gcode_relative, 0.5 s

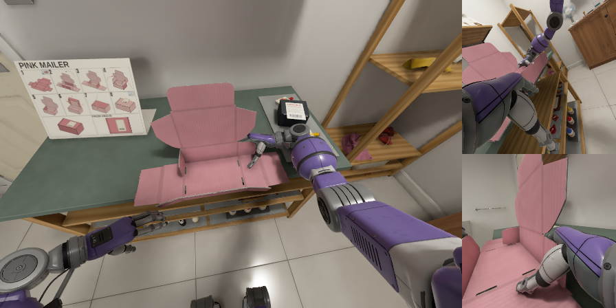R 543 -110 774, -30 69 -66, 68 64 36, 84, tips 30 0 125, 20 100 125, 4 97 125, -12 94 122. L 310 214 754, 18 -34 -92, -42 82 -38, 96, tips 15 12 123, 21 -106 124, 4 -106 125, -12 -107 121. Base. Head -9 52. Camera 172 -11 1268, 61 -9 -78, -15 -99 0

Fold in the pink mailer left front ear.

T1 G91 G1 X0.0 Y0.0 Z0.0 A0.0 B0.0 C0.0 S88.2
T2 G91 G1 X53.4 Y1.9 Z22.9 A1.8 B0.7 C0.0 S96.0
